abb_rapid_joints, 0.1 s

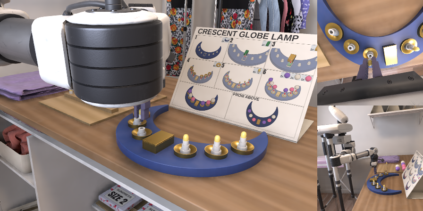R joints 93 89 -87 139 -88 93 45, 531 -125 83, 0 0 -100, 3 -100 0, 12. Torso joints 612. Base. Camera 72 -578 337, 71 61 -34, 66 -75 1
MoveAbsJ [92.8,88.9,-86.9,139.1,-88.3,92.8,44.8], vmax, fine, tool0;
g_MoveTo 12.0;
Set_torso [612.2];
Set_base [0.0,0.0,0.0];

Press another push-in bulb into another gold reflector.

MoveAbsJ [93.0,88.3,-88.9,139.3,-90.4,92.0,44.8], vmax, fine, tool0;
g_MoveTo 0.0;
Set_base [0.1,-0.1,0.0];
